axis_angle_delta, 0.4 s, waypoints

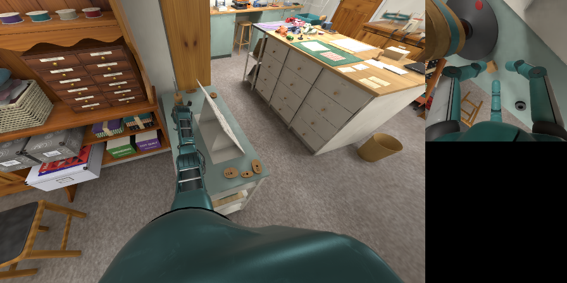R 740 -113 830, 27 -4 -96, -96 -7 -26, 41, tips 0 -29 152, 25 14 153, -25 14 153. Base. Head -24 52. Camera 98 -31 1462, 56 -25 -79, -41 -91 0

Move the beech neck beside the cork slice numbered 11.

position: 0.7 -0.3 -3.1; rotation: 0.59 -0.74 -0.32 0.1; gripper: 4.1; thumb: 0.0 0.1 0.0; index: -0.1 0.0 0.0; middle: 0.1 0.0 0.0
base: 0.0 0.0 0.0
